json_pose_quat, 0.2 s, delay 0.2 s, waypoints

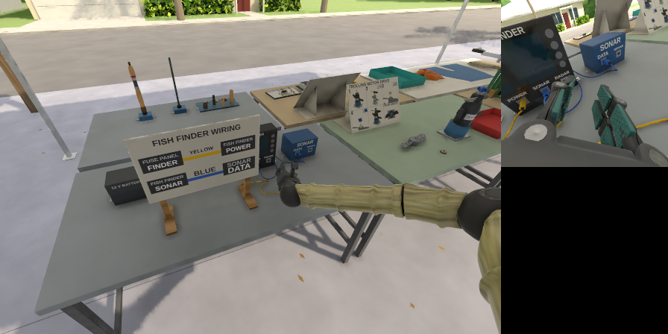R 906 163 102, 89 30 -34, 10 -87 -49, 41. Base. Head 21 39. Camera 130 31 753, 73 28 -63, 36 -93 0
{"arm": {"position": [0.906, 0.163, 0.102], "rotation": [0.242, -0.812, 0.093, -0.523], "gripper": 0.041}, "base": [0.000, 0.000, 0.000], "head": [0.367, 0.681]}

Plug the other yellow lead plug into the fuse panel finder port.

{"arm": {"position": [0.899, 0.096, 0.102], "rotation": [0.112, -0.794, 0.172, -0.572]}, "head": [0.365, 0.680]}
